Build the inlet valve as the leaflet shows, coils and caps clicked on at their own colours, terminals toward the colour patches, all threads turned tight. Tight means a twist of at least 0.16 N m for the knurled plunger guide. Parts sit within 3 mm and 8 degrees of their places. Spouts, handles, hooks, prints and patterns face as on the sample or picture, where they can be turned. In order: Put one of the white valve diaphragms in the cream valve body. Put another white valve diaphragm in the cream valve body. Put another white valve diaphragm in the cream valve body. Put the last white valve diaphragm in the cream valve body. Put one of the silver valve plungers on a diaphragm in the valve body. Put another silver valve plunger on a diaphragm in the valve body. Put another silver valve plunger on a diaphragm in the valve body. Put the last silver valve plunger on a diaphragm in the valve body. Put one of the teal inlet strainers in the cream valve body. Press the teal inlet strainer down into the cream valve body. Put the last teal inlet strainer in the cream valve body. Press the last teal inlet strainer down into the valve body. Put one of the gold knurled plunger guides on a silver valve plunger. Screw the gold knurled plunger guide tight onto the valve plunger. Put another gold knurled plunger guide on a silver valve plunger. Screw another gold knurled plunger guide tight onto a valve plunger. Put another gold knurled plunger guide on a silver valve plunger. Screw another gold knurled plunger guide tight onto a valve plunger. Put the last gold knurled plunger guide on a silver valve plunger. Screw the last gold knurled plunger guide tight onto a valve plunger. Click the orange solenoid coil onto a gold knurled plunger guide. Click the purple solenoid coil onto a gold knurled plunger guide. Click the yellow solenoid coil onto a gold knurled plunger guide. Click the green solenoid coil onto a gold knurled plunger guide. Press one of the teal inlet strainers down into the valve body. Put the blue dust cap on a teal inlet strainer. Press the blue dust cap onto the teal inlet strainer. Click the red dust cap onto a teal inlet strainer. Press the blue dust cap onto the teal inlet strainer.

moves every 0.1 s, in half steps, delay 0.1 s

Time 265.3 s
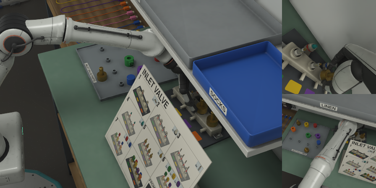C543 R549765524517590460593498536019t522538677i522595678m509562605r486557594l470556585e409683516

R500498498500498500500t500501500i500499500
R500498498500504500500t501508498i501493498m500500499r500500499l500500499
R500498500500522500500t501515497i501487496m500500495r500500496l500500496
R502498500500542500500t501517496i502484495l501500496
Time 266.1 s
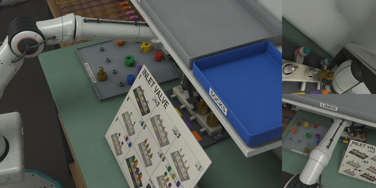C543 R550765524499591458600498494015t521540676i521592678m509562598r486557588l470557579e417691523

R506496498496554500500m500500496r500501496l500501497
R504498500496544500500t500518495m500500496r499501496l500501497
R500498500498526500500i503483495m500500496r499501496l500501497
hold
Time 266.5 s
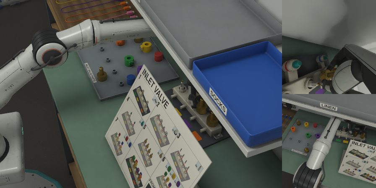C543 R550765524483591461589498455016t521540676i521591678m509563593r486558583l470558575e430707529

Rm500501497r500502498l500501498
Rt502513497i502488496m500502498
Rt502508498i501493498r500502499
hold
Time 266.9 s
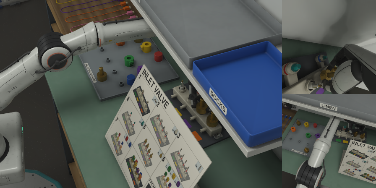C543 R550765524481590461587497452017t521540676i522592678m509564589r486560579l469559572e432710530

Rt500504499i500495499
R498496500500502500500t500501500i500499500r500499500
R498496500498494500500t500499500i500501500
R496498500494474502500t500499500
R494498502490454504500t500499500i500502500
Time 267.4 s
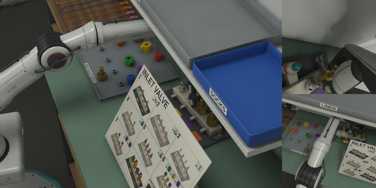C543 R550765524483590459590497456020t521538677i522593678m509564589r486560580l469559572e431710530

R492500502490442502500t500498500i500503500
R490500502490436500500t500497500i500503500m500499500
R488500503488430501500
R488500501486426499500i500502500m500498506r500498503l501497503
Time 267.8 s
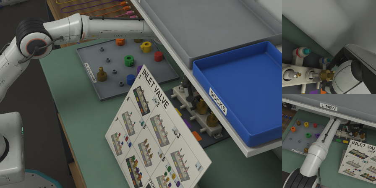C543 R550765524501585447600498498023t521535677i522596678m509564589r486560580l469559572e420694526

R486500499488428497500m500499508r500498509l501497508
R486500497492438496500m500500508r500499507l500498505
R490500496496454496500m500500504r500499504l500499503
R496500496500476498500m500500503r500500503l500501504
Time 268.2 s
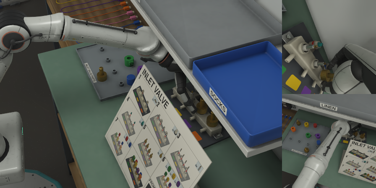C543 R549765524529579446589499546024t521535677i522598678m509563597r486558587l469556578e407682519

Rm499500503
R498500498502500500500m499500503r500500503l500501504
Rm500500503r500500503
R498498498m500500503r500500503l501499501
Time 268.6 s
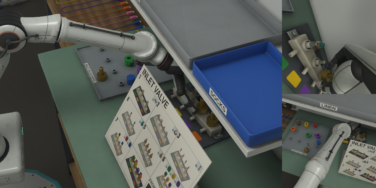C543 R549766524533579448585499552024t521535677i522599678m509562601r486557591l469557583e405681517

Rt501504500i500496500m500500504l501498501
Rt501505500i500495500l501499501
Ri499495500
Rt500504500i499495500
Rt500499500i500494500
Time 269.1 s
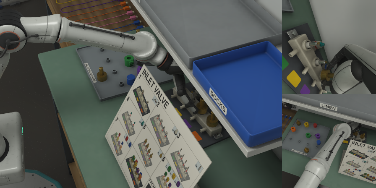C543 R549766524533579448586498552018t521538677i522594678m509562605r486557593l470556584e405681517

Ri500497500
Rt501506499i501494498l500500499
Rt501514497i502487496m500500496r499500496l500500497
Rt502520495i503481494l501500496
Rm500500495r500500496l501501496
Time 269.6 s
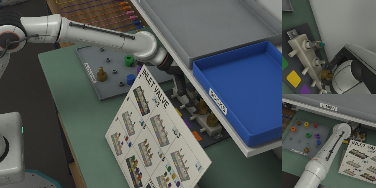C543 R549766524533579448586498552016t522540677i522591678m509562604r486557592l470556583e405681517

Rt501518495i503481494m500500495r500500496l501501496
Rr500501496
R498498500500498500500m500500496r500501496l500501497
R498498500500496500500m500500496r500501496l500501497
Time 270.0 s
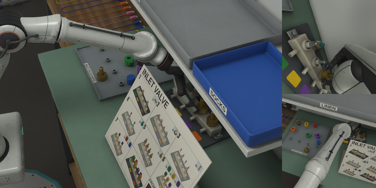C543 R549766524533579448585498552015t522540676i522591678m509562597r486557586l470557578e405681517

R498498500500502500500
R500498500504516502500m500500496r500501497l500501497
R504498500506534504500
R506496500510552504500i502482495m500501497r499502498l500501498
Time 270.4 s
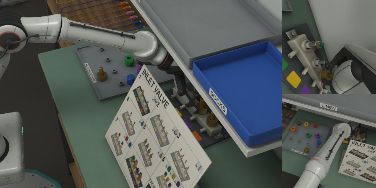C543 R549766524530580448588498548015t521540676i522591678m509562593r486558582l469558574e406681518

R508496500512564501500
R508496498512570501500
R508496496510570502500m500501499r500502499
R508496496510568500500
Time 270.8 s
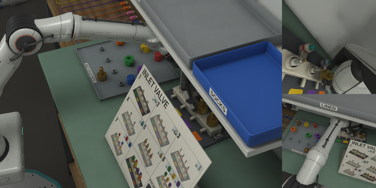C543 R550766524505585448600498505015t521540676i521591678m509563590r486560580l469559573e416690524

R506496494510564496500
R504496496508552496500
R502496496506538498500
R500498498502522500500t504519495
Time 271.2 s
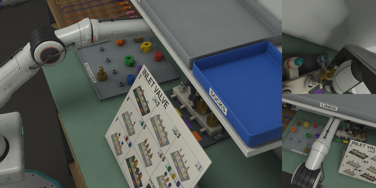C543 R550765524485590459592497460016t520540676i521590678m509564589r486561580l469559572e429705529

R498498498
hold
hold
Rt502514497i502486497
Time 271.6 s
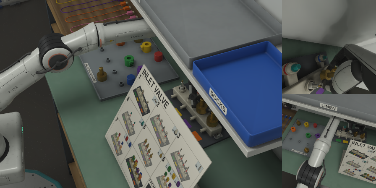C543 R550765524481590461587498451016t521540676i521591678m509564589r486561580l469559572e432711531

R498498500500498500500t501505499i501495499
R496498500496482500500t500499500i500501500
R496498502492462502500t500499500
R492498504490446502500t500499500i500502500
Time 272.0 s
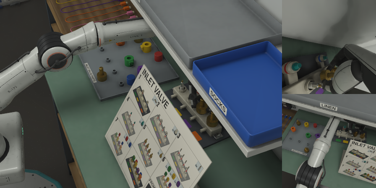C543 R550765524484589457592497460018t522539676i521593678m509564589r486561580l469559572e428704529

R490500502490438502500t499498500i500502500
R490500500490434500500t499496500i500505500m500499502r500499502l500499502
R490500500488428499500t499495500i500505499m500501505r500500505l500499504
R486500501488426497500t500498500m500497511r500497508l500498504
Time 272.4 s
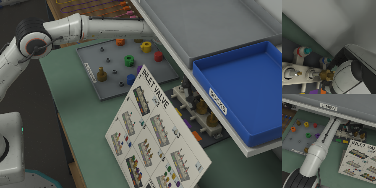C543 R550766524505584446600499507024t521535677i521597678m509564591r486561581l469559574e414688523

R486500499490434496500i500501500m499498511r500499504l501498507
R490498496494448496500m500498506r500496506l501498506
R494498496498468496500m500500503r500497505l500501504
Rm500500503r500498504l501500502
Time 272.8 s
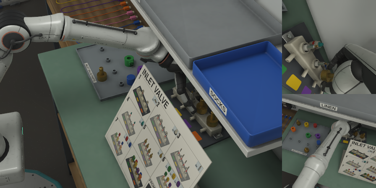C543 R549766525529579446588499547025t521534677i521600678m509561601r486558588l469556581e406682518

R498498498502498500500r500500502l501500502
Rm500501503r500501502
Rl500499502
Rt500502500i500498500
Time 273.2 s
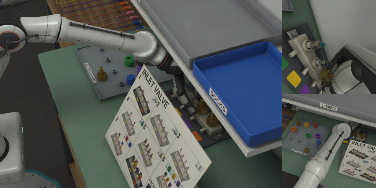C543 R549766524533579448586498552025t521534677i521599678m509561604r486556593l470556584e405681517

Rt500505500i500495500
R500500498i500495500l501500500
R500500498500498500500t500504500i500494500
Rt500499500i500494500
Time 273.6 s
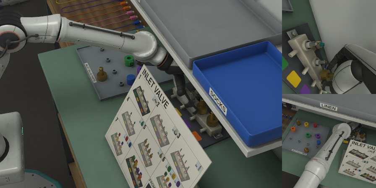C543 R549766524533579448586498552020t521537677i522595678m509562606r486557594l470555585e405681517

R498498500500498500500i500494500
Rt500506499i500495499m499500499l500500499
R500498498504510502500t501514497i501489496m500500496r500501496l500500497
R502498498506526502500t501514497m500499495r500500496l501500496
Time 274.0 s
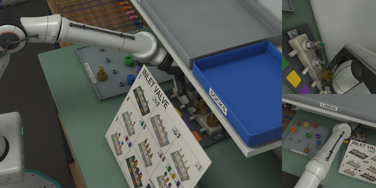C543 R549766524533579448585499553019t521537677i521592679m509562605r486557594l470555585e405681517

R504498500508544504500t501511498i501491498m500500495r500500496l501501496
R508496500510560504500t502512497i502489497m500500495r500500496l501501496
R510496500512570501500t503514497i502487497m500500496r500500496l501501496
R510496498512572499500t503516496i502485496m500500496r500501496l500501497
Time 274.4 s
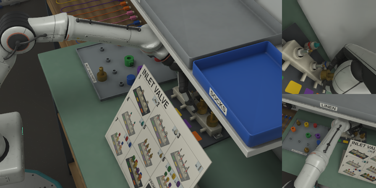C543 R550766524515583447597498524016t520539676i522591678m509562599r486557588l470556579e411686521

R508496496512568499500t503518495i502484495m500500496r500501496l500501497
R506496496510564498500t503519495i502484495m500500496r499501496l500501497
R504496496508556496500m500500496r499501496l500501497
R502496496506544498500t504519495m500501496
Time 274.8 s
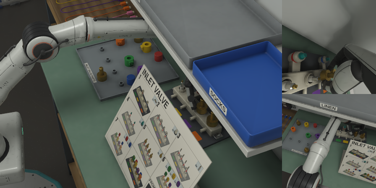C543 R550766524489589455596498472016t520539676i522590677m509562594r486558583l470558575e425700528

R500496498504528498500r500502498l500501498
Rm500502498
R498496500498502500500
Rr499502499
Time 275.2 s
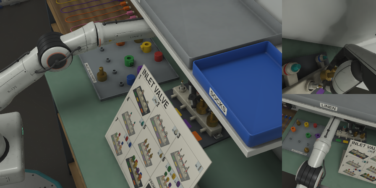C543 R550766524482591462587497452016t520539676i522590678m510563589r486560580l469559572e431710530

hold
Rt504518496i502485496
Rt502508498i501493498r500499500
R498498500500502500500t500499500i500500499
R498498500498490502500i500501500
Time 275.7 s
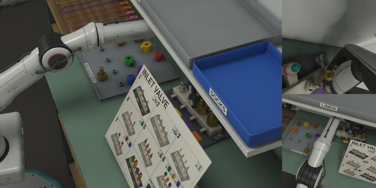C543 R550766524481590461587497451017t520539676i521591678m510564589r485561579l469559572e432711530

R496498502494468502500t500498500i500501500
R494498502492450502500t500498500i500501500
R490498502490440502500t499497500i500503500
R490500502488436501500
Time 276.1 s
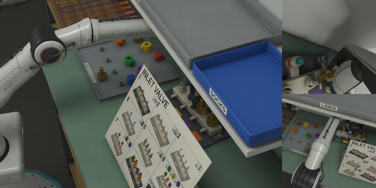C543 R550765524488588454596498471022t520536676i521594678m510564589r486560579l469559572e426701529

R488500503488432499500t500499500i500503500m500499502r500500501l500499501
R486502501488426499500t501500500i500502500m500499507r500498506l501498505
R486500497490428496500i500502500m500497510r500499505l502496506
R488500497492440496500t501500500m499498510r500498509l501498507
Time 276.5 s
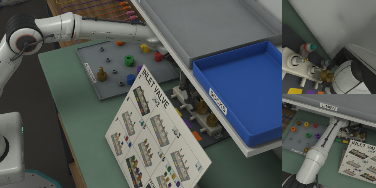C543 R550766525518581444596499529025t520534676i521597678m510563594r486558583l469557575e409684520

R492500496496460496500m499500507
R496500496500482498500t501500500m499501505r500499506l501499503
Rm500500503l501500502
Rm500500503r500500503l501500503
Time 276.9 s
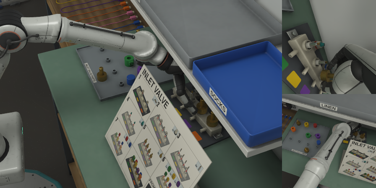C543 R549766524533578447586499552025t521534676i521599678m509562603r486557591l470555581e405681517

hold
Rt500504500i500496500l500500502
hold
Rt500504500i500496500
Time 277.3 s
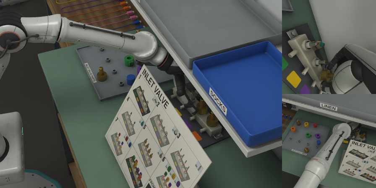C543 R549766524533579448586498551023t521535676i522598678m509561605r486557594l470555584e405681517

Rt500499500i500496500
Rt500498500i500496500
Ri500496500
Rt500504499i500497499
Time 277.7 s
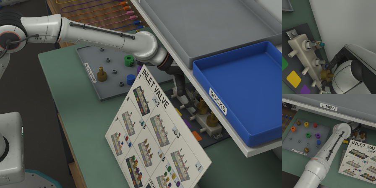C543 R549766524533579448586498551020t521535676i522593678m509561605r486557594l470555585e405681517

Rt501511498i501491497m500500497r500501497l501501497
Rt502518496i502485495m500499495r500500496l501501496
Rt501518496i502483495m500500495r500500496
R498498500500498500500m500500495r500500496l501501496
Rm500500495r500500496
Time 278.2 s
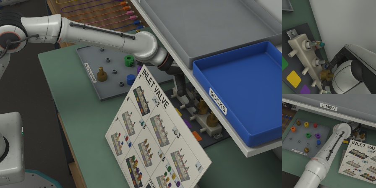C543 R549766524533579448586498552017t521539676i522592677m509561600r486557590l470556581e406681517

R498498500500498500500t502517496m500500496r500501496l500501497
Rm500500496r500501496l500501497
R498498500502504500500m500500496r500501496l500501497
R500498500504518502500m500500496r499501496l500501497
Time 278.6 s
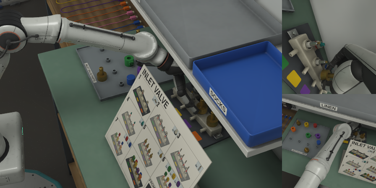C543 R549766524533579448585499552017t521539676i522592677m509561594r486558584l470558576e405681517

R504496500508538502500
R508496500510556504500m500502498r499501497l500501498
R508496500512566503500
R508496498512570501500m500502498r500502498
